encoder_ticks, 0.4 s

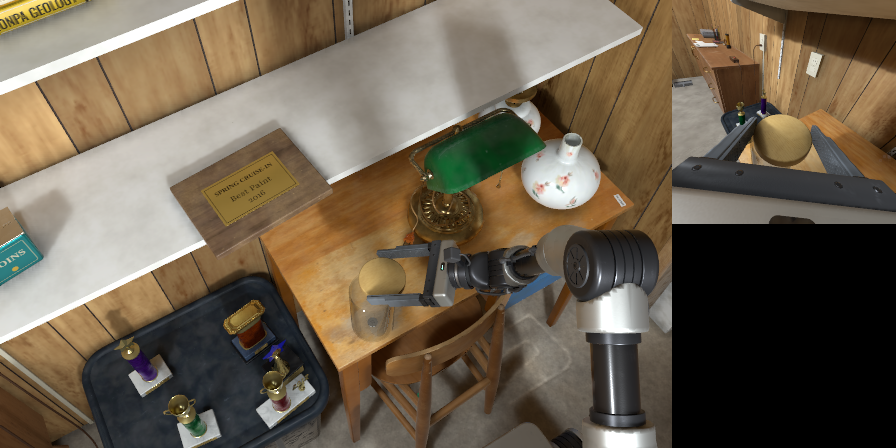R joints 31 53 12 104 92 51 -156, 628 5 210, 60 67 -43, 75 -67 0, 99. Torso joints 252. Camera 64 342 1426, 50 -22 -84, -49 -87 -6
2406,2654,2182,3236,3100,2633,277,99,252

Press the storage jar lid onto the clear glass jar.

2388,2660,2197,3246,3135,2613,251,89,252
